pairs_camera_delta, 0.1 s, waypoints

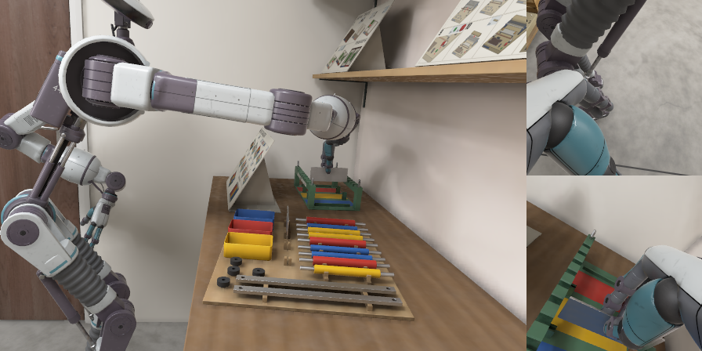R 261 -29 1606, -7 95 31, 2 -31 95, 0, tips 21 48 153, 35 64 155, 8 67 154. L -748 245 1661, -66 71 25, -37 -60 71, 119, tips 21 14 152, 30 -130 154, 6 -130 154. Base. Camera 1280, 6 -97 -23

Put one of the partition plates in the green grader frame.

R: position x=-3 y=+42 z=+11 rotation rx=+0.0 ry=+0.1 rz=+0.0 thumb thumb_x=+5 thumb_y=+29 thumb_z=-12 index index_x=-6 index_y=-17 index_z=-8 middle middle_x=+0 middle_y=-12 middle_z=-7 | L: position x=+0 y=+0 z=+0 index index_x=+0 index_y=+0 index_z=+0 middle middle_x=+0 middle_y=+0 middle_z=+0 | base forward=+0 left=+0 turn_left=+0.0
